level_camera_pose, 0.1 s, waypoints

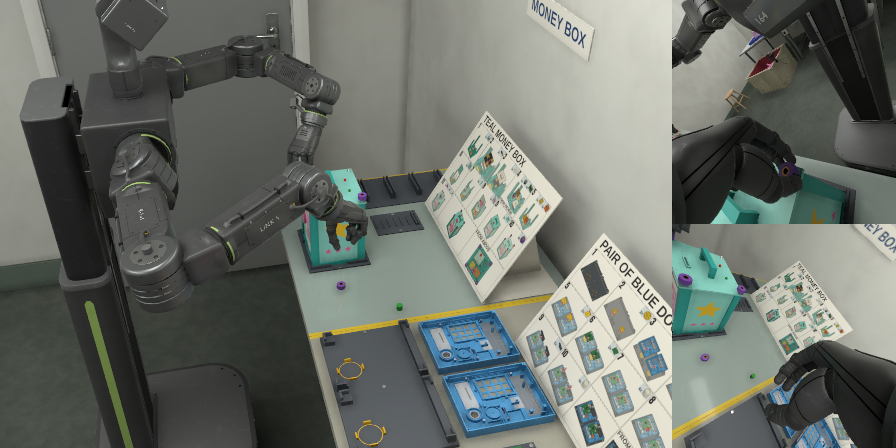R 2 833 1122, 0 100 0, 76 0 65, 22, tips 13 21 105, 20 56 105, 5 56 105, -8 34 55, -18 33 50. L -102 904 1504, 1 100 0, 48 -1 88, 12, tips 14 -25 105, 20 -49 105, 5 -51 105, -8 -36 47, -18 -35 43. Base. Camera 1092, -1 58 82, 100 2 0
R500708531500600500576500565022t500500500i500500500m500500500r500500500l500500500 L474726626501600500548499588012t500500500i500500500m500500500r500500500l500500500 B500500500

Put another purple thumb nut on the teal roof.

R500710532500600500576500565023t500498500i500502500m500502500r500500499 L474726626501600500548499588001t499488496i499504499m500506498r500501501
